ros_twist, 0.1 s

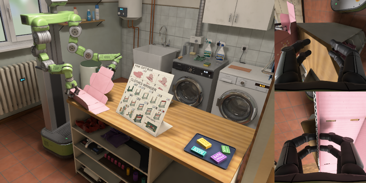R 424 -225 883, 5 12 -99, 30 95 13, 0, tips 19 -10 128, 18 5 129, -18 4 129, -18 -11 128. L 420 259 899, 1 -73 -68, 0 68 -73, 52, tips 18 34 146, 18 -34 147, -18 -34 147, -18 34 146. Base. Camera 1712 -1410 1739, -44 79 -43, 86 50 4

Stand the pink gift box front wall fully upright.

right_twist: {linear: {x: -0.037, y: 0.167, z: 0.005}, angular: {x: 0.22, y: -0.11, z: -1.09}}
right_gripper: {position: 0.000}
right_thumb: {thumb_x: 0.000, thumb_y: 0.000, thumb_z: 0.000}
right_index: {index_x: 0.000, index_y: 0.000, index_z: 0.000}
right_middle: {middle_x: 0.000, middle_y: 0.000, middle_z: 0.000}
right_ring: {ring_x: 0.000, ring_y: 0.000, ring_z: 0.000}
left_twist: {linear: {x: 0.001, y: 0.003, z: 0.002}, angular: {x: 0.00, y: 0.00, z: 0.00}}
left_gripper: {position: 0.052}
left_thumb: {thumb_x: 0.000, thumb_y: 0.000, thumb_z: 0.000}
left_index: {index_x: 0.000, index_y: 0.000, index_z: 0.000}
left_middle: {middle_x: 0.000, middle_y: 0.000, middle_z: 0.000}
left_ring: {ring_x: 0.000, ring_y: 0.000, ring_z: 0.000}
cmd_vel: {linear: {x: 0.000, y: 0.000}, angular: {z: 0.00}}
